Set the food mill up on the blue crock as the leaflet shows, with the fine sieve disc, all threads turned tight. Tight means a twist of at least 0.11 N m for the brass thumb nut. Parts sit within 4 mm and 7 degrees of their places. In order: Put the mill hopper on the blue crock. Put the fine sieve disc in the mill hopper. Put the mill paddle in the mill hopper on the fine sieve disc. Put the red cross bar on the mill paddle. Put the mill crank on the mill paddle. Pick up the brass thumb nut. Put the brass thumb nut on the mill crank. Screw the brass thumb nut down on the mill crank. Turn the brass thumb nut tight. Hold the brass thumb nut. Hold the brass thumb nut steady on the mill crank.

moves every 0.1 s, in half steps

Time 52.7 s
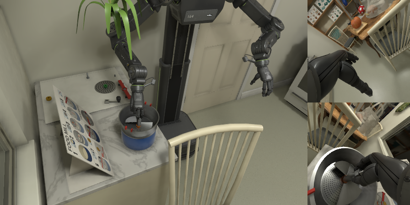C541 R492684436497600499510499401016t513524605i520551605m504553606r491536547l482535542e457624526 L640662471500600500467500594081t513510603i518411604m503411605r489410602l476412586e674616557

Rt500499500i500503500m500503500
R499498503t500498500i500503500m500503500
Rt500492499i500509500m500508499r500499503l500499503
Ri500509500m500508499
Ri500508500m501506499r500499506l500498505
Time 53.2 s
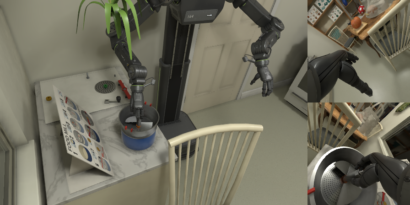C541 R492684437497600499510499401029t513518604i520559605m504561605r491535549l482534544e457623526 L640662471500600500467500594081t513510603i518411604m503411605r489410602l476412586e674616557

Rt500498500r500499504l500499502
R501492502t500499500i500503500m501501500r500500503
R501460502t500493500i500507500m500506500r500500502l501500501
R499426507500498500500m500507500
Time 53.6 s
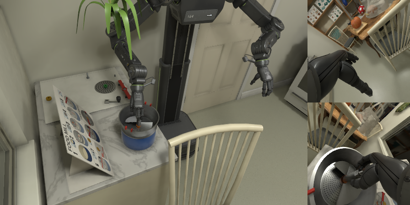C541 R492683436497600499510499401037t513515604i520564605m505564605r491535553l482533547e456623526 L640662471500600500467500594081t513510603i518411604m503411605r489410602l476412586e674616557

R492414527500488500500r500500502
R485428549500476500500m500502500l500500501
R479460570500464500500l500500501
R476492583502456499500r500499501l500500501
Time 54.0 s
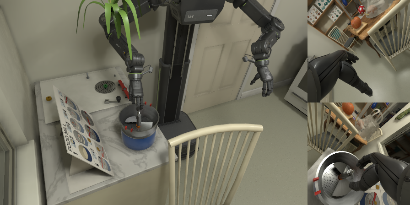C541 R489670443497600498521498402048t512509604i520569605m505570605r491534555l482533548e447610529 L640662471500600500467500594081t513510603i518411604m503411605r489410602l476412586e674616557

R476512590502452499500l500500502
R476522590504452500500
R475526588503452501500e477446537
R475528588503452501500e484468542
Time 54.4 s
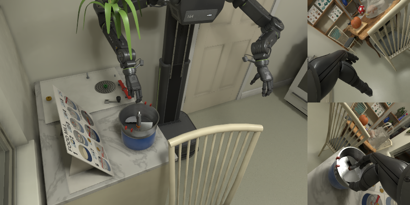C541 R485673458497600498548500412048t513509604i520569605m505570605r492534556l482533550e441597536 L640662471500600500467500594081t513510603i518411604m503411605r489410602l476412586e674616557

R472530588502452499500e490490553
R471530586502452499500e496510564
R472532583500452500500e503530573
R474534582500452500500e513552579
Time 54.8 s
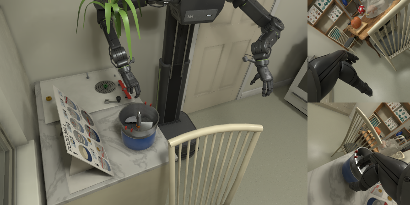C541 R481679472498600498570500429048t513509604i520569605m505570605r492534556l482533550e440597547 L640662471500600500467500594081t513510603i518411604m503411605r489410602l476412586e674616557

R475536581502452499500e523564581
R475536581502452499500e529566575
R478538582502452499500e533564566
R478540582503452501500e528548548
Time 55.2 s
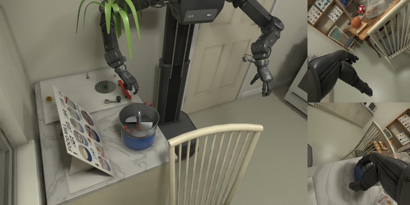C541 R477685486499600498587500452048t513509604i520569605m505569605r492534556l482533550e444608561 L640662471500600500467500594081t513510603i518411604m503411605r489410602l476412586e674616557

R477540580503452501500
R474538579503450501500
R474538579503452501500
R474540579503452501500
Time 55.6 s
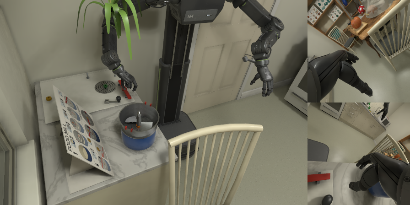C541 R473692499499600498598500478048t513509604i520569605m505569605r492534556l482533550e447612566 L640662471500600500467500594081t513510603i518411604m503411605r489410602l476412586e674616557

R475540581503452501500
R474538579503452501500
R474538579503452501500
R474538579501452502500
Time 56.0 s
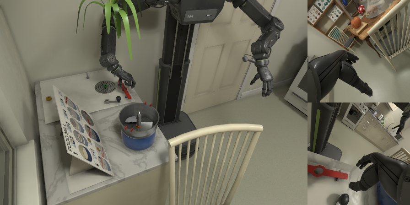C541 R469699513500600499600500507048t513509604i520569605m505569605r492534556l482533550e447612568 L640662471500600500467500594081t513510603i518411604m503411605r489410602l476412586e674616557

R474540579501452502500
R475540581501452502500
R475538581503458501500e499496503
R476536579502466499500e500496504
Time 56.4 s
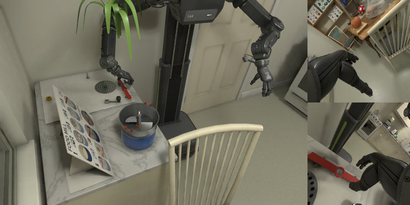C541 R464706526499600499594501534048t513509604i520569605m505569605r492534556l482533550e448612569 L640662471500600500467500594081t513510603i518411604m503411605r489410602l476412586e674616557

R482524555502478499500e500498504
R491512530
hold
hold
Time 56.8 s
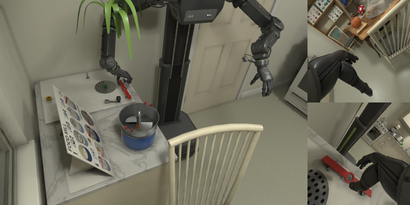C541 R462709533500600500590500543048t513509604i520569605m505569605r492534556l482533550e448611569 L640662471500600500467500594081t513510603i518411604m503411605r489410602l476412586e674616557

hold
R503522501
R504544500t500504500i500497500m500497500
R502556499t500506500i500495500m500495500
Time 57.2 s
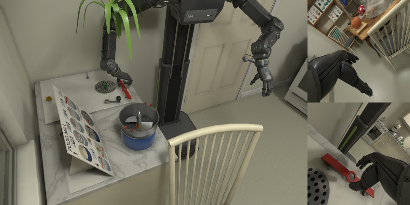C541 R463714533500600500590500543045t513510604i520568605m505568605r492534556l482533550e449614568 L640662471500600500467500594081t513510603i518411604m503411605r489410602l476412586e674616557

R502552499500498500500m500495500
R500534500t500505500i500495500m500495500
R501516502499500503500t500504500i500495500m500495500
Rt500504500i500495500m500495500
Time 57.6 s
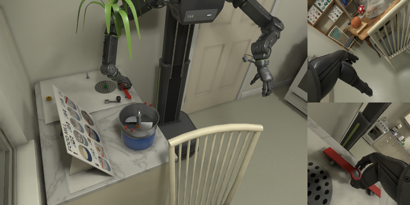C541 R463720532500600500590500544033t513516604i520561605m505562605r492534556l482533550e452620566 L640662471500600500467500594081t513510603i518411604m503411605r489410602l476412586e674616557

Rt500503500i500495500m500495500
Rt500499500i499495500m500495500
Rt500504500i499499500m500498500
Rt501513498i499496499m500496498r500500498l501500498
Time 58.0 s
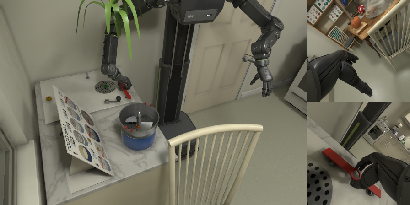C541 R463720532499600500590501543031t512515604i520559605m505559606r492534556l482533550e452619566 L640662471500600500467500594081t513510603i518411604m503411605r489410602l476412586e674616557

R501496502t502523495i499493498m500493497
R501480502t502523493i499491497m500491496r500500497
R502460499t502523493i499488497m500488496l501500498
R507436483500506500500t501518495i499489497m500489496r500500498
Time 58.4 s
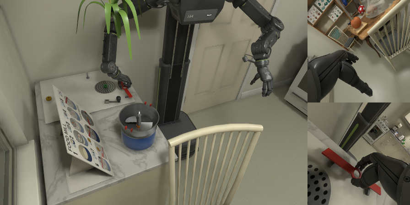C541 R463716532499600500590501543027t513519604i520559605m505560605r492533553l483533548e450617567 L640662471500600500467500594081t513510603i518411604m503411605r489410602l476412586e674616557

R513420461499512498500t501515496i499491498m500489497r500500498l500500498
R521416434499520498500t501518495i498490498r500500498l500500498
R529420414499526498500t502521494i498489497m499488496r500500498
R531424402500528500500t502523494r500500498l500500498e483480468
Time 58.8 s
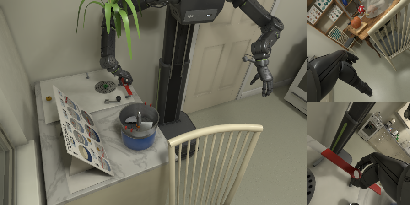C541 R466702521499600500595501532027t513519604i520558605m505559605r492533551l482533546e447611567 L640662471500600500467500594081t513510603i518411604m503411605r489410602l476412586e674616557

R534426398500530500500r500500498e485484463
R534426398500530500500r500501498l500501498e487486459
R535426400499530498500e490490460
R533428401499530498500e491490457
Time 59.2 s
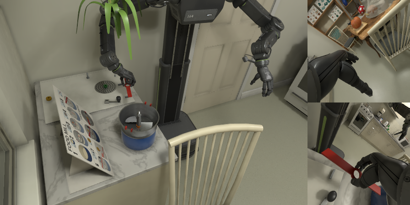C541 R472689503499600500599501515027t513519605i520558605m505559605r492534548l482534544e444608560 L640662471500600500467500594081t513510603i518411604m503411605r489410602l476412586e674616557

R534430398499530498500
R534436393497530499500t502522493r500501499l500501499
R536444390497530499500
R537452387497530499500
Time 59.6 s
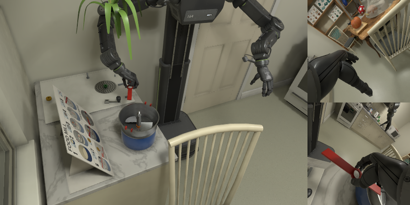C541 R477679484499600500600501497027t513519604i520558605m505559605r492535548l482535543e443607550 L640662471500600500467500594081t513510603i518411604m503411605r489410602l476412586e674616557

R537458387499530498500e502490415
R538462384500530500500r499501499
R537466383498530501500
R538472380498530501500
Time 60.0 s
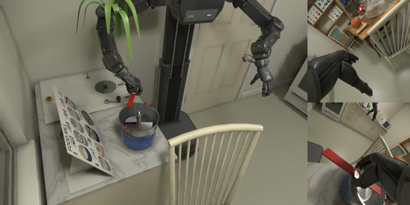C541 R483673463499600501598501480027t513519604i520558605m505559605r491536547l482535543e444605535 L640662471500600500467500594081t513510603i518411604m503411605r489410602l476412586e674616557

R537478383497530499500
R535488388497530499500
R533498396496528500500
R531512413496522500500
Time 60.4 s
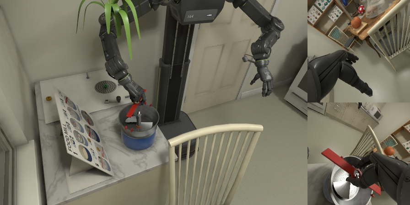C541 R489671444500600501593501463027t513519604i520558605m505559605r491536547l482535542e450609521 L640662471500600500467500594081t513510603i518411604m503411605r489410602l476412586e674616557

R525524432496516502500
R517522459498510501500
hold
hold
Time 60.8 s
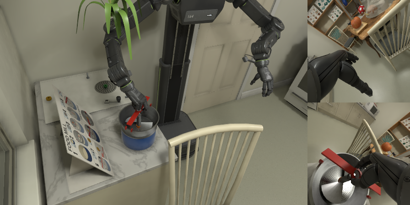C541 R491674436500600500591501457027t513519604i520558605m505559605r491536547l482535542e456615515 L640662471500600500467500594081t513510603i518411604m503411605r489410602l476412586e674616557

Rt500515496i499493498m500491497r500501500
hold
R501502502498502501500
R502514504498506501500t501516496i499493499
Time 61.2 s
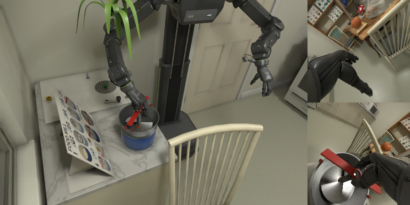C541 R491675436499600500590501457028t512518604i520558605m505559605r491536547l482535543e456615515 L640662471500600500467500594081t513510603i518411604m503411605r489410602l476412586e674616558

R501528506496510502500
R502530508498510501500
R501526506
R502518504
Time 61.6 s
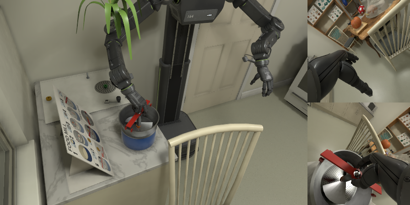C541 R491680437499600499588501452028t512518604i520558605m505559605r491536547l482535543e457617517 L640662471500600500467500594081t513510603i518411604m503411605r489410602l476412586e674616557

R502516504
R501516502
R501516502
hold
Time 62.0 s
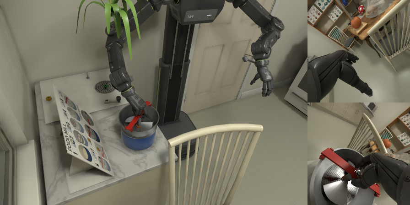C541 R491683437499600499588501452028t512518604i520558605m505559605r491536547l482535543e458619516 L640662471500600500467500594081t513510603i518411604m503411605r489410602l476412586e674616557

hold
R500500504t503516496
hold
hold
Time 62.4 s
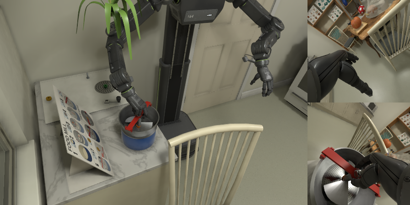C541 R491683437499600499588501452028t513518604i520558605m505559605r491536547l482535543e458619517 L640662471500600500467500594081t513510603i518411604m503411605r489410602l476412586e674616557

R501498502498496501500
R500498500
hold
R503498501500502500500
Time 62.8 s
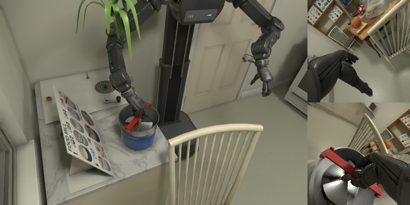C541 R491684437498600498589501454028t513518604i520558606m505559605r491536547l482535543e459619516 L640662471500600500467500594081t513510603i518411604m503411605r489410602l476412586e674616557

R504498503500506500500
R503498505500508500500
R501498506500504500500
R501498506500498500500
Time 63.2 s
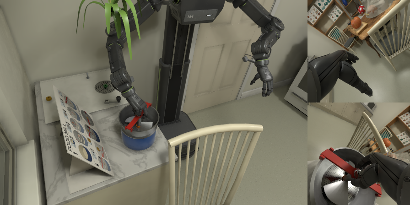C541 R492684437498600499587501451028t513518604i520558606m505559605r491536547l482535543e458619517 L640662471500600500467500594081t513510603i518411604m503411605r489410602l476412586e674616557

R500498504499494498500
R498498505499492498500
R497498504500498500500
R497496504500502500500t500516496
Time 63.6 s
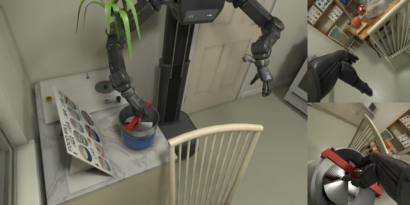C541 R491684437499600499589500454028t513518604i520558606m505559605r491536547l482535543e459620517 L640662471500600500467500594081t513510603i518411604m503411605r489410602l476412586e674616557

R496496502500506500500
R496496502500508500500t500518496i498491498m500490497
R497498499500504500500t501520495i498490497m500489496
R500498500500498500500t502522494i498488497m500488496
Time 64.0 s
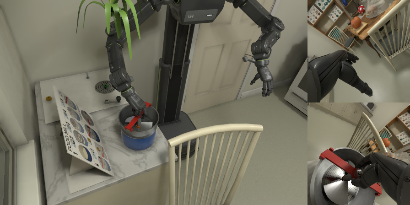C541 R491683437499600499587500451027t512519604i520558606m505560606r491536547l482535543e458619517 L640662471500600500467500594081t513510603i518411604m503411605r489410602l476412586e674616558

Rm500487495
R504498503
Rt501515497i499492498m500491497
Rt501515496
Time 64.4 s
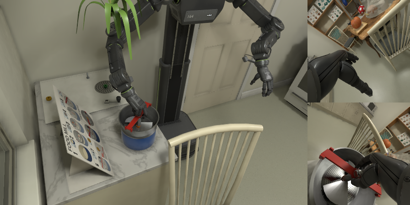C541 R491683437499600499588500452028t512518605i520558606m505559605r491536547l482535543e459620517 L640662471500600500467500594081t513510603i518411604m503411605r489410602l476412586e674616557

hold
Rt501516496
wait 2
R500502504
R500508504t501512497i499494498m500493498
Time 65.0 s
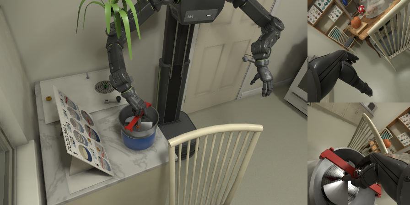C541 R491684437499600499588500452028t512518604i520558606m505559605r491536547l482535543e459620517 L640662471500600500467500594081t513510603i518411604m503411605r489410602l476412586e674616557

R500508504500498500500t500504499i500498499m500498499
Rt500499500i500501500m500501500
Rt500499500
Rt500499500i500502500m500502500
Rt500498500i500503500m500503500
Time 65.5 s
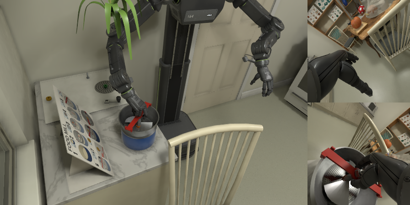C541 R491685437499600499588500453032t512516604i520560605m505561605r491536547l482535543e459620516 L640662471500600500467500594081t513510603i518411604m503411605r489410602l476412586e674616557

R501498502t500495500i500507500m500506500r500499501l500500501
Rt500492500i500509500m500507500r500500503
Rt500495500r500499504l500499503
Rr500497504l501498505
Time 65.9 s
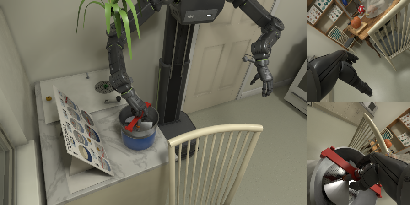C541 R491685437499600499588500453046t512509604i520568605m505568605r491536550l481534545e459620516 L640662471500600500467500594081t513510603i518411604m503411605r489410602l476412586e674616557

R501492502t500503500i500498500m500499500r500498505
R499462503m500498500r500500503l500500502
R497428506r500501503l500500501
R482414526498508501500r500500502l500500501
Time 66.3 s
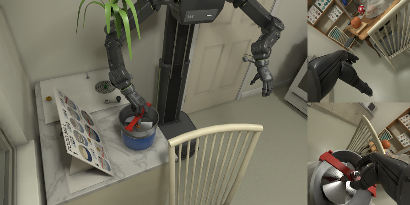C541 R491678437499600499588500453042t512512604i520566605m505567605r491534554l482533548e457618517 L640662471500600500467500594081t513510603i518411604m503411605r489410602l476412586e674616557

R466424547500516500500l501499502
R446462572500526500500l500500501e428412564
R433496590502532499500l500500501e437422577
R426524599502538499500l500500501
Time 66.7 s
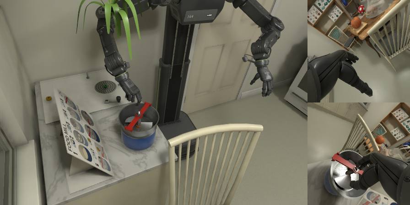C541 R482672449499600498580500440041t512513604i520566605m505566605r491534555l482533549e445604527 L640662471500600500467500594081t513510603i518411604m503411605r489410602l476412586e674616558

R424536600502540499500
R421544599500540500500
R421550599500540500500e504538625
R420558597500542500500e522558626
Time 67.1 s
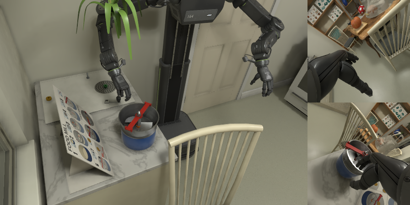C541 R469680465500600499563499423041t512513604i520566605m505566605r491534555l482533550e442605547 L640662471500600500467500594081t513510603i518411604m503411605r489410602l476412586e674616557

R423566593500544500500e535564620
R427572592501544502500e537552603
R430576590501544502500
R430578590501542502500
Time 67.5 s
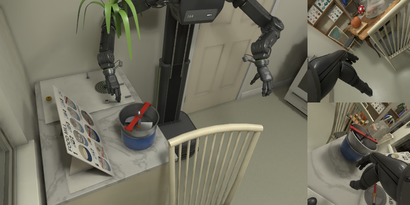C541 R456692481499600499541499409041t512513604i520566605m505566605r491534555l482533550e448614565 L640662471500600500467500594081t513510603i518411604m503411605r489410602l476412586e674616557

R431578587500542500500
R431578587500542500500
R433574586500542500500
R440568578501534502500
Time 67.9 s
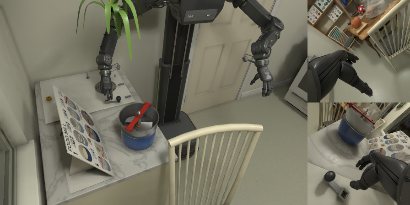C541 R445705495500600499518499402041t512513604i520566605m505566605r491534555l482533550e455619576 L640662471500600500467500594081t513510603i518411604m503411605r489410602l476412586e674616557

R449556566501524502500
R466536543501514502500
R485518522
hold
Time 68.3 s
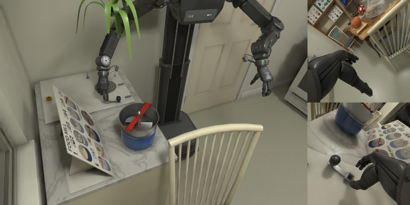C541 R439711502500600500509500400041t512513604i520566605m505566605r491534555l482533550e460623579 L640662471500600500467500594081t513510603i518411604m503411605r489410602l476412586e674616557

hold
hold
R501520502500502500500
R501542502500504500500t500503500i499497500m500497500
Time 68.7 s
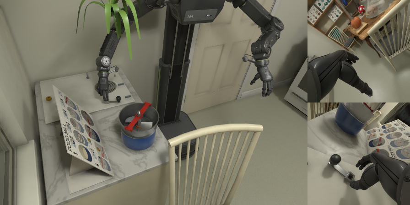C541 R439713502499600500509500400041t512513604i520566605m505566605r491534555l482533550e460624579 L640662471500600500467500594081t513510603i518411604m503411605r489410602l476412586e674616557

R501554502t500505500i499495500m500495500
R503550501i500495500m500495500
R501532502t500504500i500495500m500495500
R501516502t500504500i500495500m500495500
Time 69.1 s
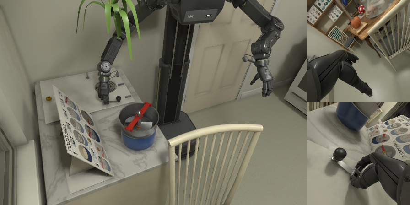C541 R440721502500600500508500400030t512518604i520560605m505560605r491534555l482533550e464630575 L640662471500600500467500594081t513510603i518411604m503411605r489410602l476412586e674616557

R499504503500502500500t500504500i500495500m500495500
Rt500504500i500495500m500494500
Rt500504500i500494500m500494500
Rt500504499i500498499m500498499
Rt501513497i499494498m500495497r500500498l501500498
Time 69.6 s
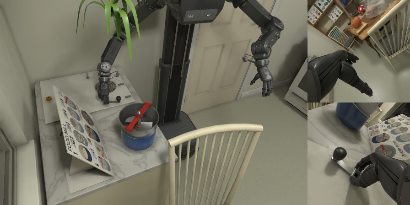C541 R439721502500600500507500400024t512520605i520556606m505556606r491534555l482533550e464631574 L640662471500600500467500594081t513510603i518411604m503411605r489410602l476412586e674616557

R501498502t502521494i499491497m499492496
R501486502t502523493i498489497m499490496r500500497
R502470499i498488497m499489496l501500498
R511444487500498500500t502522493r500500498
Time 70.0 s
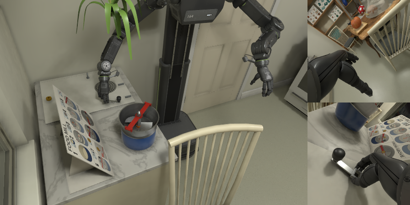C541 R440719502500600500507500400022t512521604i519556606m505555605r492534553l483533548e463629576 L640662471500600500467500594081t513510603i518411604m503411605r489410602l476412586e674616557

R525424471499496498500i499488496r500500498l500500498
R544414451499494498500r500500498l500500498
R556416436499492498500
R563418428499492498500t503523492r500500498l500500498
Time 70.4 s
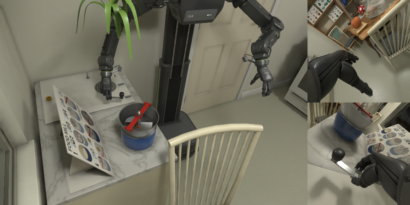C541 R447705493500600500511500401021t512521605i520555605m505555605r492534551l482533545e456621577 L640662471500600500467500594081t513510603i518411604m503411605r489410602l476412586e674616557

R564418425500492496500
R564418425500492496500
R562418426500490496500t502523492r500501498l500501499
R562420426500490496500
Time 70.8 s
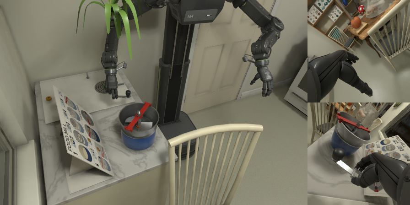C541 R457691480502600500516500401021t513521604i520555605m505555605r492534549l482533544e454620572 L640662471500600500467500594081t513510603i518411604m503411605r489410602l476412586e674616557

R564420425500490496500
R565422422498492496500
R567426421498492496500
R569436418498492496500
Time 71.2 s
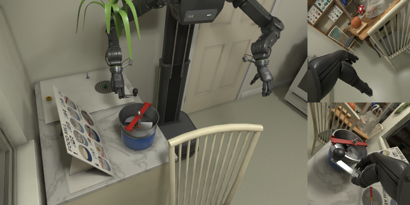C541 R468678466503600500521499402021t512521604i520555605m505555605r492534548l482534544e451620562 L640662471500600500467500594081t513510603i518411604m503411605r489410602l476412586e674616557

R572446414501490497500
R574454410501490497500
R576462409501492497500
R574476413498492496500
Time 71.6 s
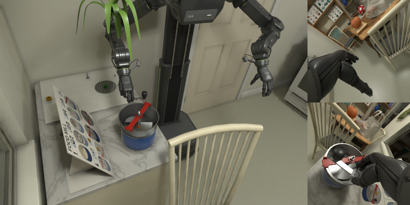C541 R481671450505600501526500403021t512521604i520555605m505555605r492534548l482534544e451621545 L640662471500600500467500594081t513510603i518411604m503411605r489410602l476412586e674616557

R569492418498492496500
R560510429498492496500
R548520445
R530518468
